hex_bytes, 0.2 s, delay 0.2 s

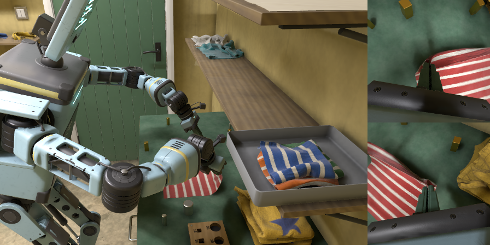R 123 686 900, 35 82 45, 80 -1 -61, 2. L 81 703 1168, 52 84 -14, -26 0 -97, 3. Base. Camera 1600, 0 47 88, 100 0 0

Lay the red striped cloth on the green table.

75672F7C282E79A7B4FFF73384F7A381379C7F9F2E800800800
